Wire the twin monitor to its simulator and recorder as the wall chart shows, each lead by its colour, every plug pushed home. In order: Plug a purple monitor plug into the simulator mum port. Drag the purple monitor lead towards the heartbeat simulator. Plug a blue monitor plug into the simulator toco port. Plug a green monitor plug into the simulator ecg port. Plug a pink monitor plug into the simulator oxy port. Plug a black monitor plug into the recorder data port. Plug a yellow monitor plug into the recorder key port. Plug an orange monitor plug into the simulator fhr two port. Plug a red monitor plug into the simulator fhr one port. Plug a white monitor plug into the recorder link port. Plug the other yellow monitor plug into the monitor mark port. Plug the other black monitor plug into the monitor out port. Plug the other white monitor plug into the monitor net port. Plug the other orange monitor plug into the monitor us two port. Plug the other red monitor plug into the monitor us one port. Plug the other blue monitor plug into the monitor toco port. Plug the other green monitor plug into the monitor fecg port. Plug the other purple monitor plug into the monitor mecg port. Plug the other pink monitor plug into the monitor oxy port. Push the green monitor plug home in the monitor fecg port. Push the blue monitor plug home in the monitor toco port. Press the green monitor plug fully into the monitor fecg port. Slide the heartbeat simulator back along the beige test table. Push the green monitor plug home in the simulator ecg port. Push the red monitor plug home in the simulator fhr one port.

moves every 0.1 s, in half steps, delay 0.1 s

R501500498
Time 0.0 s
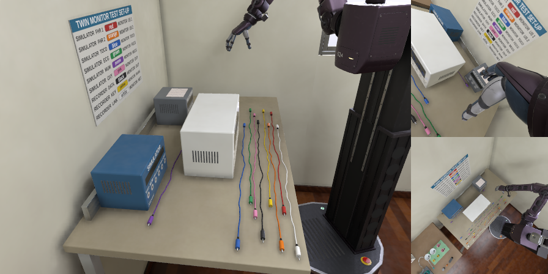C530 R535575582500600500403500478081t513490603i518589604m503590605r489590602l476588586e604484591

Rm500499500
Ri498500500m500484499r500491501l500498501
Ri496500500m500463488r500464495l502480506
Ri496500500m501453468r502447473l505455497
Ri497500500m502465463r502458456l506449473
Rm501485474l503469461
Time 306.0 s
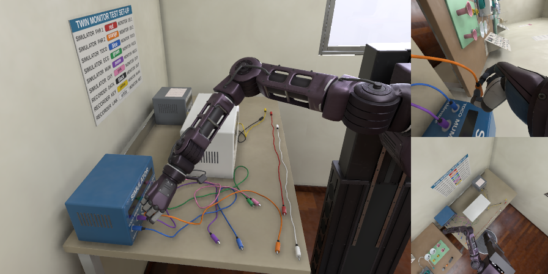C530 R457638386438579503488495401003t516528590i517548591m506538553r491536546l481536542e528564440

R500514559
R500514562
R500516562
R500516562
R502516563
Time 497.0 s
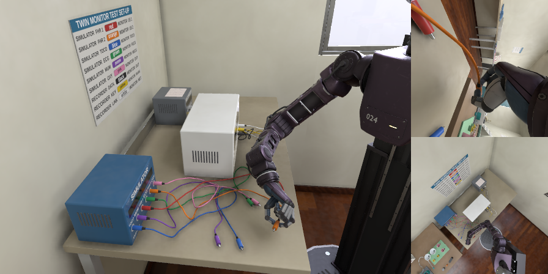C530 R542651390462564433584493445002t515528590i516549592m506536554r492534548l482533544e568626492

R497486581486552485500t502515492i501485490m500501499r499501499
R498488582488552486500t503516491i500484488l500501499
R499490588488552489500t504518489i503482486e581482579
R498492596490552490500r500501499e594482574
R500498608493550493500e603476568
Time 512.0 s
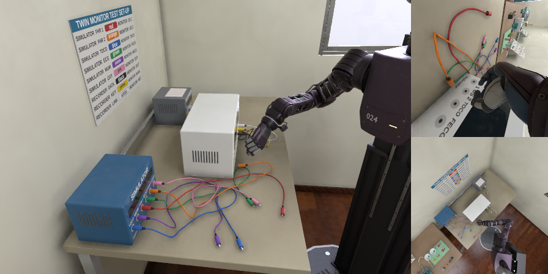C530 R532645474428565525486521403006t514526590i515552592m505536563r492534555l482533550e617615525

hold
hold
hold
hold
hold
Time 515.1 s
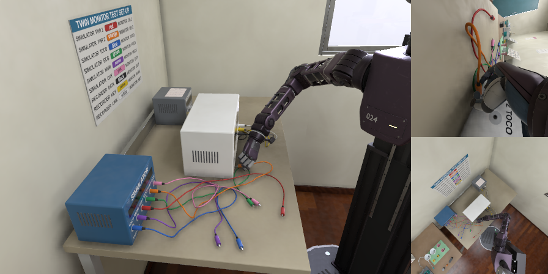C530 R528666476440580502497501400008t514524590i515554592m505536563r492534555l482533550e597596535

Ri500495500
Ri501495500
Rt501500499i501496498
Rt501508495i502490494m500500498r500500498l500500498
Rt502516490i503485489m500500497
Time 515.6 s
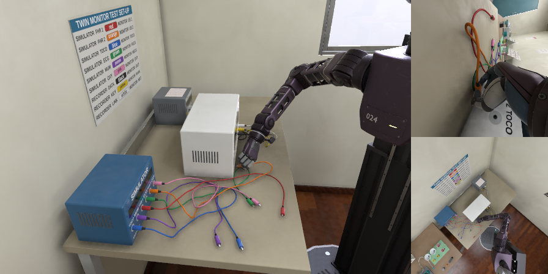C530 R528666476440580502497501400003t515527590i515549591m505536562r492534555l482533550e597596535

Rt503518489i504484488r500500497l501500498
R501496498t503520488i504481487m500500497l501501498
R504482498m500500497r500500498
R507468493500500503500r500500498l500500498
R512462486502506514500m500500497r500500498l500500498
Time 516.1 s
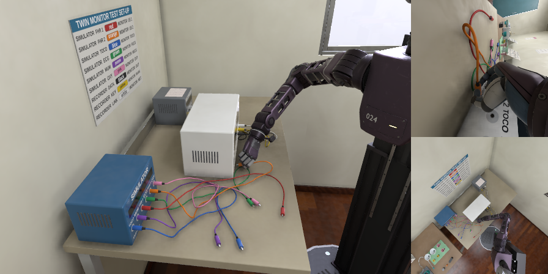C530 R529663476439579502497501400002t516528591i516549592m506537557r492534551l483534546e599596535

R512466484505514523500
R508474486507518525500m500500497r500500498l500500498
R504484488506514519500
R500494490502508511500
Rm500501499r500501498l500501499
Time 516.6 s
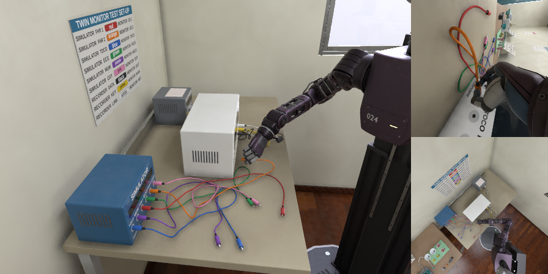C530 R530657474428568513486503401002t516528591i516549592m506537554r492534549l482533544e617612527

hold
hold
R497498500501496498500
R492496501501492496500
R488496504502490494500m500500499r499501499l500501500
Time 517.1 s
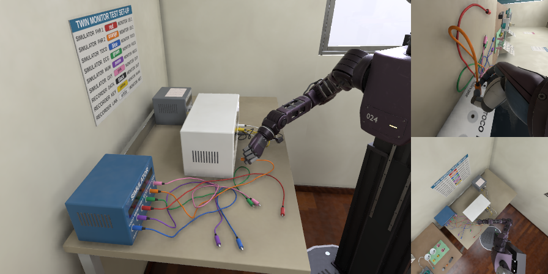C530 R529657474428568511488503401003t516528591i516549592m506537553r492535547l482534543e615610529

R486496502501492496500
R488500499500496497500
R489502495
R490502493500498500500
R490502493
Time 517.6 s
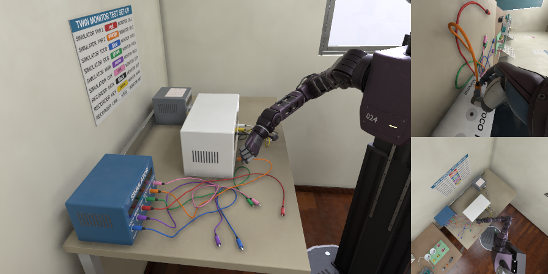C530 R526657474429570508492504400003t516528591i516549592m506537552r491536547l482535543e609606531

R491500499
R492498501
R492498501t500521486i504482487
R492498501
hold
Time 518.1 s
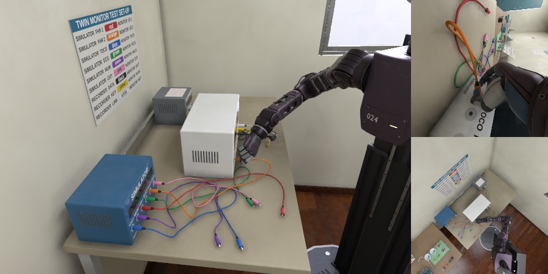C530 R525657474429570508493504400003t516528591i516548592m506537552r491536547l482535543e607605532

R492500501
hold
hold
R493498500
R490498500
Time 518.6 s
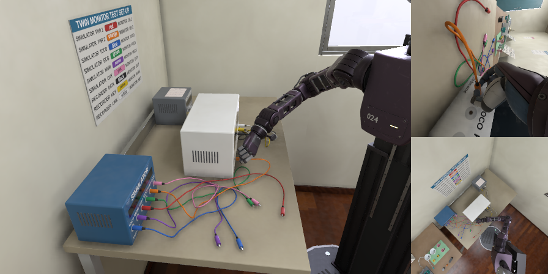C530 R525657474429570508493504400003t516528591i515548591m506537552r491536547l482535543e607605532

R489498502
R487498501503500500500
R488498499517500497500
R487500498530500496500
R487500498538502495500
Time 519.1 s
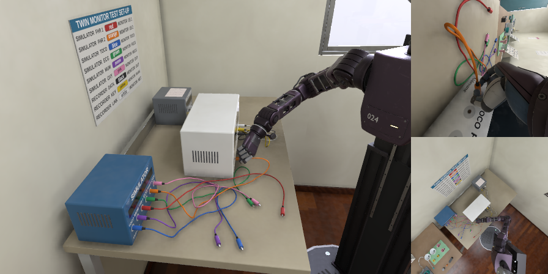C530 R525656474431571515493514401003t516528591i515548591m506537552r491536547l482535543e605607530

R486500500539502493500
R486500500539500493500
R486500500535500495500
R486498502510500500500
R486498502482500504500
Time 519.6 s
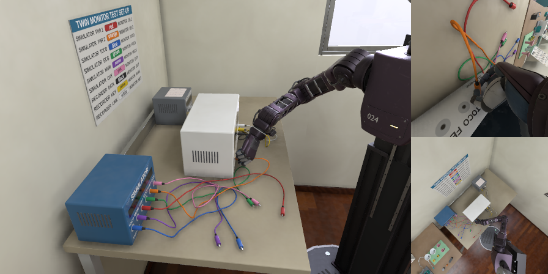C530 R523656475433567533494539408003t516528591i515548591m506537552r491536547l482535543e598610528

R489500505465500507500e532492510
R488500506461500507500e529488511
R488500504461500507500e520478514
R488500504465502507500e507472517
R489500502477502505500e504480512
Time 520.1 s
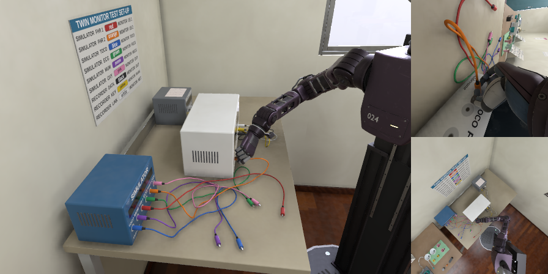C530 R523657474430571511493508401002t516528590i515549592m506537552r491536547l482535543e604606531

R493500500e502492504
R497500498e504500501
R500500497t500519487e504502501
Re503502500
hold
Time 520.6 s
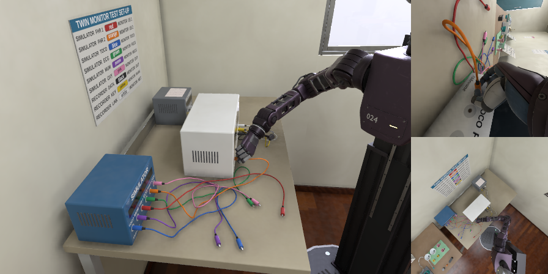C530 R523657474430571508492504400002t515528590i515549592m506537552r491536547l482535543e606606531

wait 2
R500500497t500510494i502489494
Rt500500499i500499500
Rt500498500i500502500
R501498498t500496500i499505500
R501486498t499494501i499506500m500499502r500500501l500500501
R504472498t499497500m500499506r500498505l501498504
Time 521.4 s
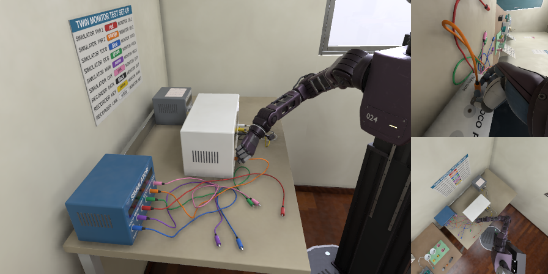C530 R523656474429570508493504400009t515524590i515553592m506537553r491536547l481535543e606606531

R511460495i500502499m500499507r500499504l500499503
R518456496t500501500i500500499l501498504
R522460493m500500504r500500502l500499503
R521470495
R512484496m500500502r500500502
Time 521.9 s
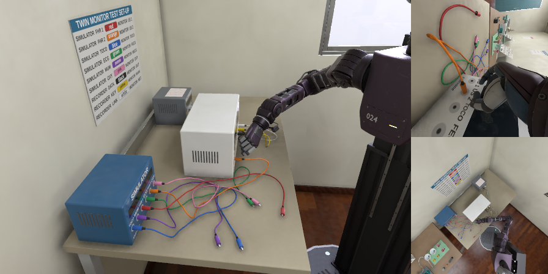C530 R528646474429570508493504400009t515524590i514555591m506536561r491534552l482533548e610603533

Rr500500502l501500501
Rl501500501
R500500497r500500502
R502498494t500499500i500501500
R508500479500494500500
R515500462499484502500
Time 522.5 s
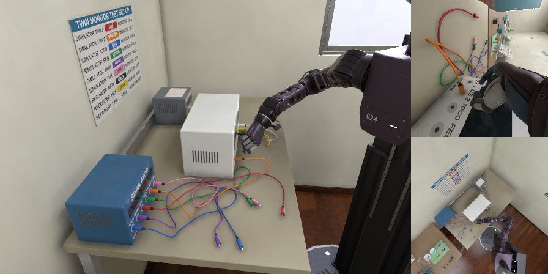C530 R528645473429570508493504400010t515524590i514556591m506536562r491534555l482533550e611603533

R523502440499476502500t500499500
R531502422499470502500
R538502405499460502500
R542504395499450502500
R542508395496444502500e401474494
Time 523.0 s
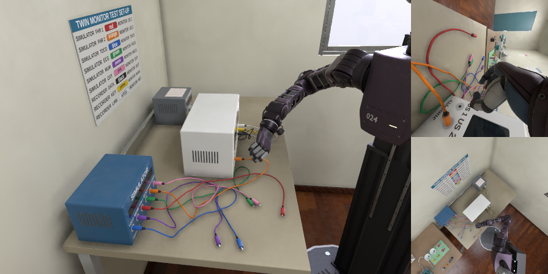C530 R536646454429569488520503402011t515523590i514556591m506536562r491534555l482533550e599601533

R538510402496442502500e396474485
R534510414497442500500e397476476
R532512424498444499500e414492469
R530514430497444500500e440522460
R530512430496442499500e461552451
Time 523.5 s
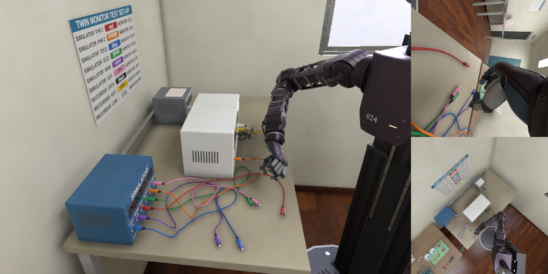C530 R546649431443568454564502423011t515523590i514556591m506536562r491534555l482533550e577601526

R530510430496442499500
R526510432496446499500
R521508446497458500500
R515504462497468500500
R507502480
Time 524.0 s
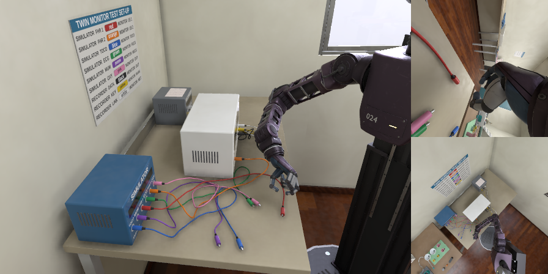C530 R553651415468565431591500459011t515523590i514556591m506536562r491534555l482533550e571614511

R503500492500494500500
hold
hold
hold
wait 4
R502516501
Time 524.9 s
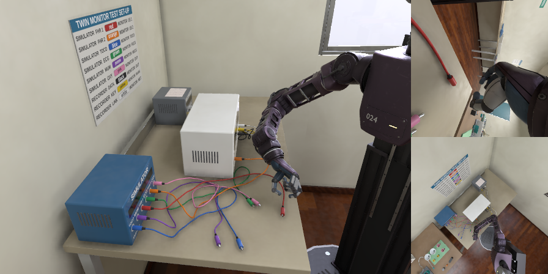C530 R554651413472565430593500463011t515523590i514556591m506536562r491534555l482533550e570615510

R502534501
R503548502
R503554502
R502550501501500498500
R502544501
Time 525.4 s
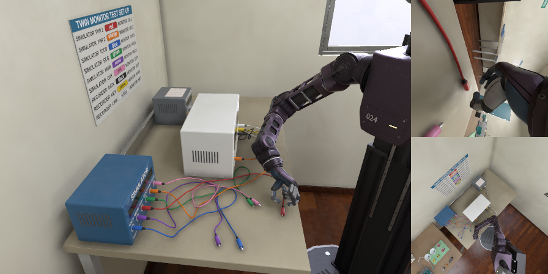C530 R554663414472565430593500463011t515523590i514556591m506536562r491534555l482533550e574619508

R500534500
R501528498
R501516498
hold
hold
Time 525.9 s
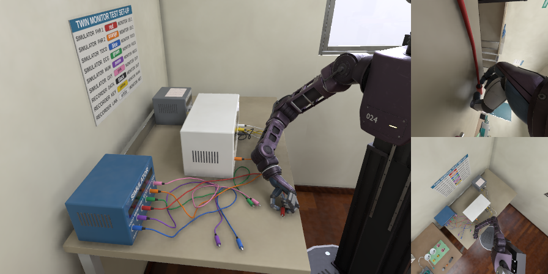C530 R554668414473566430593499463011t514523590i514556591m506536562r491534555l482533550e575622507

Rt501504500i501495500
hold
hold
Rt500503500i500495500
hold
Rt500497500i500495500
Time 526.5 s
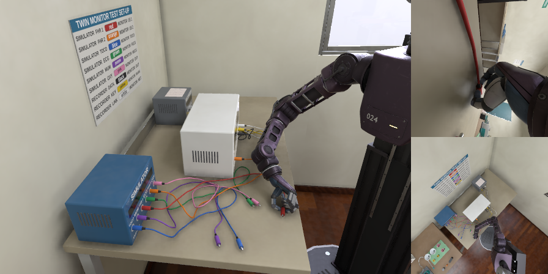C530 R554668414473566430593499463004t514527590i515551592m506536562r491534555l482533550e575622507

Rt500498500i500499500
Rt501506497i501493496m500500499r500500499l500500499
Rt502515493i503486491m500500498r500500498l500500498
Rt503520489i504482488m500500497
R500490500t503518490m500500497r500500498l501500498
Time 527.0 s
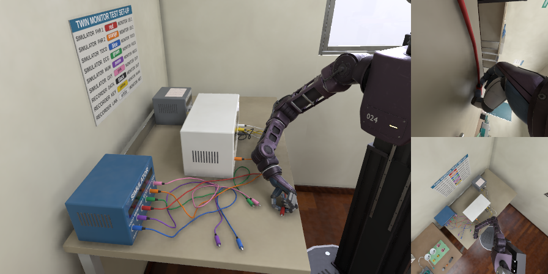C530 R554668414473566430593499463003t514528589i515549591m506536560r491534554l482533548e575622507

R500472500t503519490i504482488m500500497r500500498l501501498
R499450502500504503500t502517491i504483489m500500497r500500498
R496434509503514502500t501512493i503487492r500500498l500500498
R491436523503528502500t500509495i502490494m500500497r500500498l500500498
R485454536505544503500t501511494i503488493r500500498
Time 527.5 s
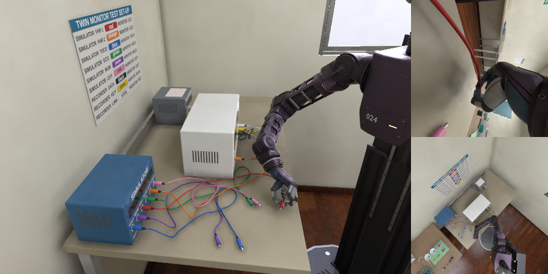C530 R553657416467566433590501457002t515528590i515549592m506536556r491534551l482533546e574614514

R482472543507552505500t501513493i503487492m500500498r500501498l500500498
R482480543507554505500t501511494i503488493m500501498r500501498l500501498
R482486543507554505500t500508496i502491495r500501498
R480488545507556505500t500509495i502490494m500501499
R479490551507556505500t501511494i503488493r500501499e576522517
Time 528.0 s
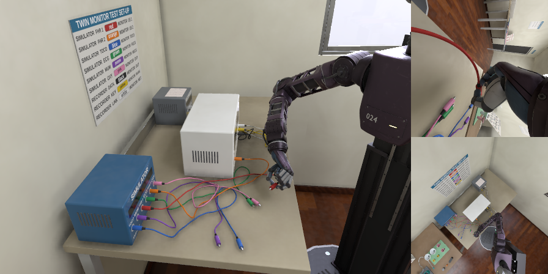C530 R547651428439568459562508422003t515528590i515549592m506537553r492535548l482534543e582606525

R477492557507558505500t501513493i503487491l500501500
R474496565509558504500t501515492i503485490
R472498574510558503500t502517490i504483488
R471502585510558503500t502519489i504482487
R470508594509558501500
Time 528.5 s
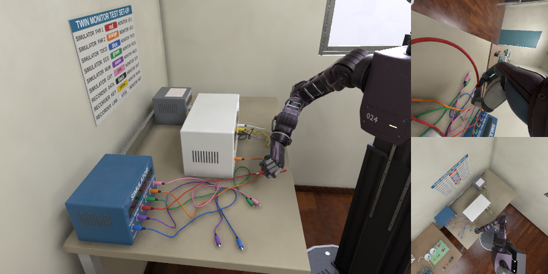C530 R540649446426567497516514402003t515528590i516549592m506537553r492536547l482535543e603614526

R466518586510550500500
R459532564508534499500e527524482
R459538537506518499500
R466536517
R479524505500504500500
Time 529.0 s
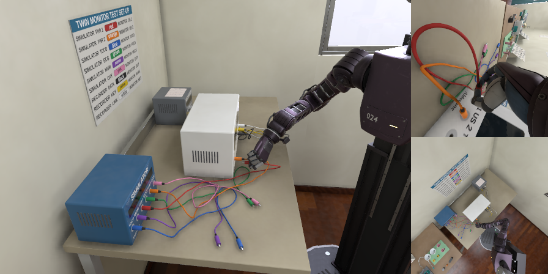C530 R531655464429566524486520403003t515528590i515549592m506537553r492536547l482535543e609618523

R490510500500502500500t501515492i503485490
Rt501510495i502489493m500501499r500501499l500500499
Rt501508496i502491495
hold
R500500497m500500501
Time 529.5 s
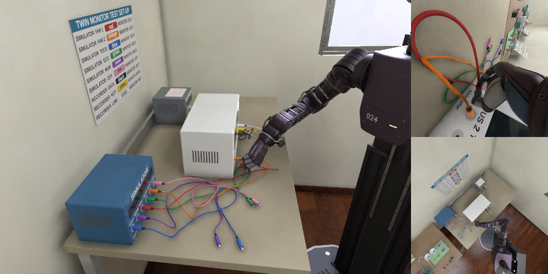C530 R529657464429566524485520403003t515528590i517549592m506538552r492537546l481535542e608619522

R491500499501500506500
R484498498501502508500
R484500498
R486500495500500503500
R487502494
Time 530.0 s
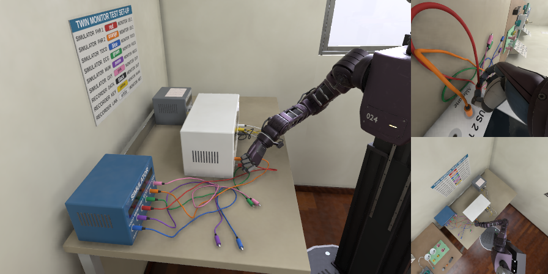C530 R526657464427564525484519403003t515528590i517549592m506538553r492537546l481535542e607620521

R489502495
R491500499
R490498503t501510495i500489493l501500501
R489498505t501512494i501488492
R488500504t501514493i500486491
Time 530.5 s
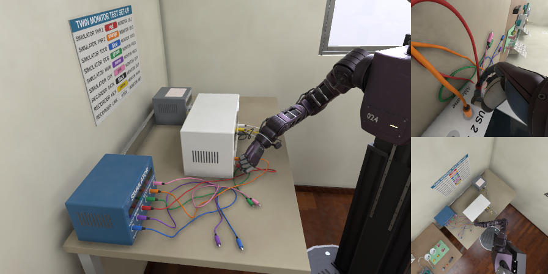C530 R524657464427563525484519403003t516528589i519548591m506538553r492537546l482535542e606620521

Rt502516492i501485490
Rt502518490i504483489
Rt501519489i504482488
hold
R494498501500500500500
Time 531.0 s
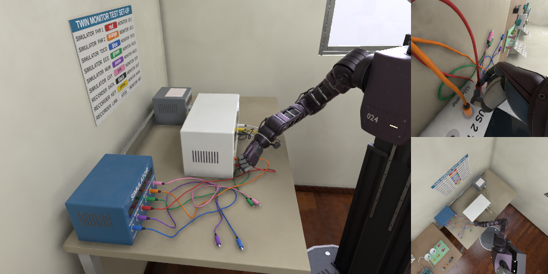C530 R523657464427563525484519403004t516527590i515549591m506538553r492537546l482535543e605620521

R493498503500496500500
R491496506500494500500
hold
R489498505504498501500
R488500504518500498500
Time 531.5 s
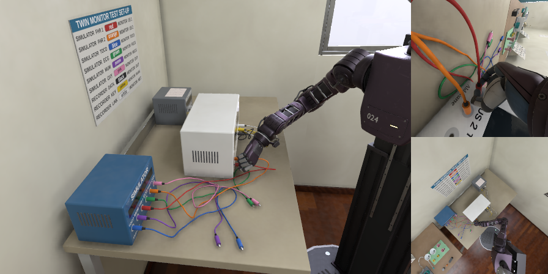C530 R523657464426564522487519403003t516528590i516549591m506538553r492537546l482535543e604618523

R489500502532500496500
R487500501538500495500
R488500504532500496500
R488498504506502499500
R487498505480502503500
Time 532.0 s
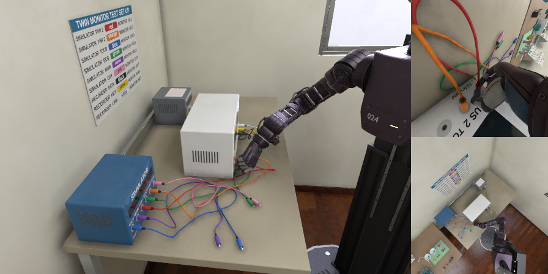C530 R523657465428559536489542410003t516528590i516549591m506538553r492537546l482535543e597619520

R487500505465502507500
R484500506468500507500
R482500504494500501500
R485500504516500499500
R486500502504502501500
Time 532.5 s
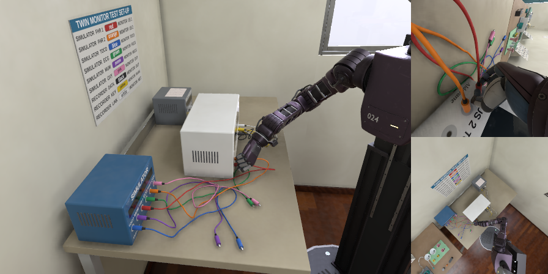C530 R522657465427563526488526404003t516528590i516549591m506538553r492537546l482535543e600618522

R487498505483502503500
R489498505482500504500
R493500503
R497500500
R498500499i504481486
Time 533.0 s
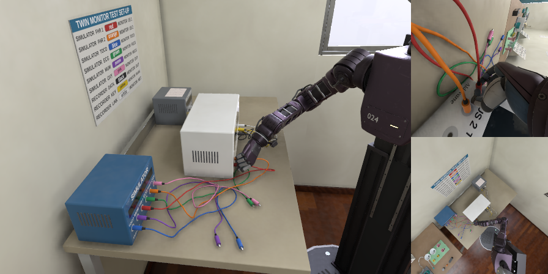C530 R522657465426563522488519403003t516528590i516549592m506538553r492537546l482535543e603617523

R498500499
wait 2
R500500500t500513493i503486490
Rt500504499i501495498
Rt500499500i500501500
R500498500t500496500i500503500
R501486498t500495500i499505500
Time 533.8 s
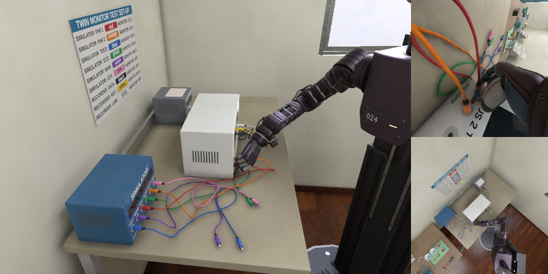C530 R522657465426563522487520403004t516528590i515550592m506538553r492537546l482535543e603617523

R504472498
R511460495t500499500i500503500m500500501r500499501e503490510
R518456496m500499504r500498503l500499503
R523460495t499500501m500498506r500497504
R521468495m500499506r500499503l501498505
